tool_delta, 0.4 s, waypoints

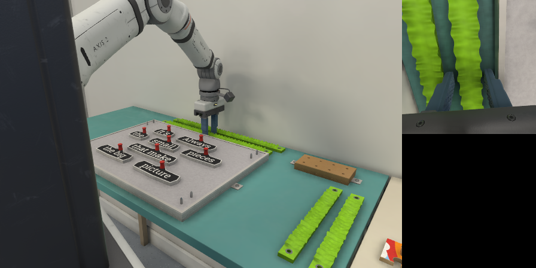R 29 367 960, 0 100 0, -64 0 -77, 39. Base. Camera 1183, 0 36 93, 100 0 0

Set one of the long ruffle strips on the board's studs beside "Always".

R500500501500500500485 B500500500
